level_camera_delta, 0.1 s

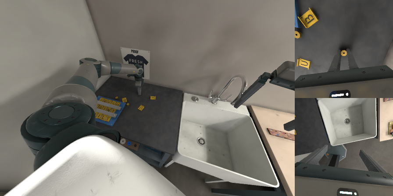R 390 289 182, 0 100 0, 78 0 -63, 128. L -77 690 685, 0 100 0, 5 0 100, 22. Base. Head 39 48. Camera 705, 0 75 66, 100 0 0

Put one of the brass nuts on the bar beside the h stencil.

R500500500 L500501500500500500490 B500500500
